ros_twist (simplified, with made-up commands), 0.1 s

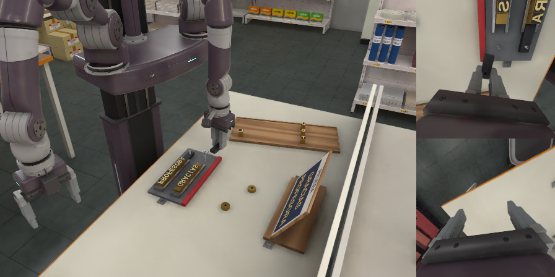R 294 -521 173, -1 1 -100, 0 100 1, 94. L 300 39 63, 0 2 -100, -100 -8 0, 20. Base. Camera 945 -686 751, -57 59 -57, 73 69 -2

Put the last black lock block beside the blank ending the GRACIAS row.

right_twist: {linear: {x: 0.000, y: 0.000, z: 0.000}, angular: {x: 0.00, y: 0.00, z: 0.00}}
right_gripper: {position: 0.094}
left_twist: {linear: {x: -0.059, y: -0.161, z: -0.026}, angular: {x: 0.05, y: 0.08, z: 0.62}}
left_gripper: {position: 0.000}
cmd_vel: {linear: {x: 0.000, y: 0.000}, angular: {z: 0.00}}
